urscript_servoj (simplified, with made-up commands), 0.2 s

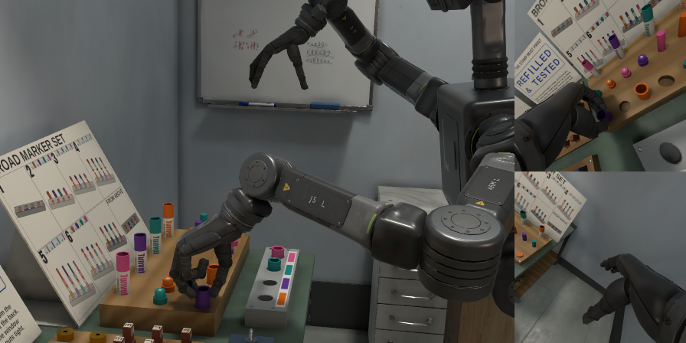R joints 124 61 -75 111 -93 97 -131, 459 -269 293, 0 0 -100, 100 0 0, 96, tips 15 -12 123, 21 106 124, 4 106 125, -13 107 122, -28 104 102. L joints 69 64 -58 106 59 -68 36, 546 323 30, 0 0 -100, -100 7 0, 18, tips 15 -30 124, 24 -62 125, 6 -63 125, -10 -40 64, -21 -39 58. Torso joints 199. Base. Camera 393 1323 481, 7 -97 -24, -100 -8 3
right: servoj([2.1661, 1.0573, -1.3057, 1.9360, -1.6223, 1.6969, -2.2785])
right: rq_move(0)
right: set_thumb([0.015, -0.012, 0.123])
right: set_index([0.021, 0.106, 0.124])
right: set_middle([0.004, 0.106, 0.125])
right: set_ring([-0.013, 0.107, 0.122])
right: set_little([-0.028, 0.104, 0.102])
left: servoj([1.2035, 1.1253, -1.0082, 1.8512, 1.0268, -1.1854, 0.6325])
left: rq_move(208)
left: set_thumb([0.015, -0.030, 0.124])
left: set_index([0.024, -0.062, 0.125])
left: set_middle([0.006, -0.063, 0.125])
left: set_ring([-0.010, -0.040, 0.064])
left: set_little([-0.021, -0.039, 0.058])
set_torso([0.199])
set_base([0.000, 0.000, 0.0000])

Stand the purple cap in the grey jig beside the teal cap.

left: servoj([1.2354, 1.1261, -0.9911, 1.8616, 1.0531, -1.2288, 0.6264])
left: rq_move(250)
left: set_thumb([0.017, -0.045, 0.120])
left: set_index([0.023, -0.055, 0.123])
left: set_middle([0.006, -0.055, 0.123])
left: set_ring([-0.010, -0.040, 0.061])
left: set_little([-0.021, -0.039, 0.056])
set_base([0.000, 0.000, -0.0001])
